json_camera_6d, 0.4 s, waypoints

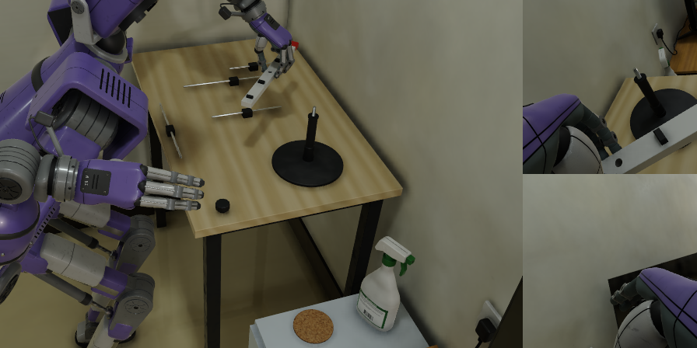R -139 14 951, 64 12 76, 76 8 -65, 96, tips 15 -12 123, 21 106 124, 4 106 125, -13 107 122. L 26 -260 1570, -5 76 65, -93 -27 24, 20, tips 14 -28 124, 25 -62 126, 6 -64 125, -10 -44 55. Base. Camera 997, 5 -76 -65
{"right": {"position": [-0.139, 0.014, 0.951], "rotation": [0.139, -0.989, 0.042, 0.757, 0.079, -0.649], "gripper": 0.096, "thumb": [0.015, -0.012, 0.123], "index": [0.021, 0.106, 0.124], "middle": [0.004, 0.106, 0.125], "ring": [-0.013, 0.107, 0.122]}, "left": {"position": [0.026, -0.260, 1.570], "rotation": [-0.352, 0.592, -0.725, -0.935, -0.265, 0.237], "gripper": 0.020, "thumb": [0.014, -0.028, 0.124], "index": [0.025, -0.062, 0.126], "middle": [0.006, -0.064, 0.125], "ring": [-0.010, -0.044, 0.055]}, "base": [0.000, 0.000, 0.000]}

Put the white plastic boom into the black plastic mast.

{"right": {"position": [-0.139, 0.014, 0.951], "rotation": [0.138, -0.990, 0.041, 0.757, 0.079, -0.649], "gripper": 0.096, "thumb": [0.015, -0.012, 0.123], "index": [0.021, 0.106, 0.124], "middle": [0.004, 0.106, 0.125], "ring": [-0.013, 0.107, 0.122]}, "left": {"position": [0.098, -0.219, 1.477], "rotation": [0.135, 0.648, -0.749, -0.990, 0.051, -0.135], "gripper": 0.006, "thumb": [0.018, -0.057, 0.113], "index": [0.022, -0.047, 0.121], "middle": [0.006, -0.052, 0.120], "ring": [-0.010, -0.044, 0.056]}, "base": [0.000, 0.000, 0.000]}
